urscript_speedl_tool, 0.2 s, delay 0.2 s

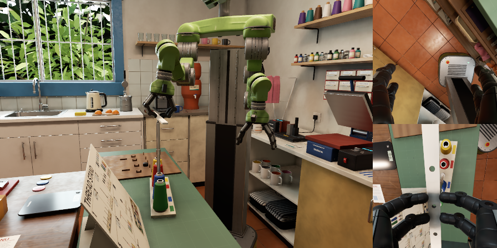R -109 156 959, -15 99 -3, 95 15 26, 15, tips 18 -16 130, 18 14 130, -18 15 130, -18 -16 130. L 302 277 1039, 0 100 0, -88 0 48, 126, tips 18 74 147, 18 -74 147, -18 -74 147, -18 74 147. Base. Camera 484, 0 18 98, 100 -1 0

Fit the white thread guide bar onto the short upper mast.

speedl(in_tool([0.002, 0.002, 0.014, 0.00, 0.00, 0.00]), a=5) # right
rq_move(254) # right
set_thumb([0.000, 0.000, 0.000]) # right
set_index([0.000, 0.000, 0.000]) # right
set_middle([0.000, 0.000, 0.000]) # right
set_ring([0.000, 0.000, 0.000]) # right
speedl(in_tool([0.000, 0.000, 0.000, 0.00, 0.00, 0.00]), a=5) # left
rq_move(0) # left
set_thumb([0.000, 0.000, 0.000]) # left
set_index([0.000, 0.000, 0.000]) # left
set_middle([0.000, 0.000, 0.000]) # left
set_ring([0.000, 0.000, 0.000]) # left
set_base([0.000, 0.000, 0.00])
